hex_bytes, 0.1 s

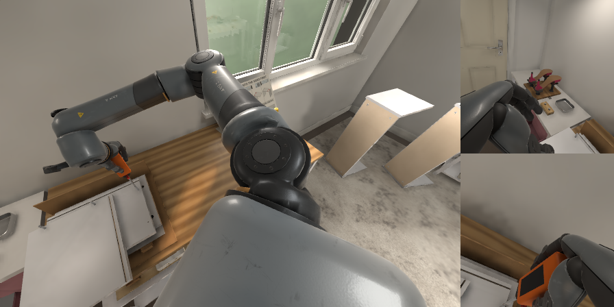R -413 471 349, -7 100 2, -37 -4 93, 34, tips 2 22 121, 25 68 124, 6 76 124, -14 68 121. L -499 348 -25, -26 71 66, 93 0 37, 49, tips 17 -14 124, 27 -80 125, 6 -80 125, -16 -81 121. Base. Head -64 49. Camera 1486, 0 76 65, 100 0 0

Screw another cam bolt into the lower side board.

7FE7FE811800800800CD88008008008008008008008008008008008008008008008008008007D1800800800800800800800800800800800800800800800800800
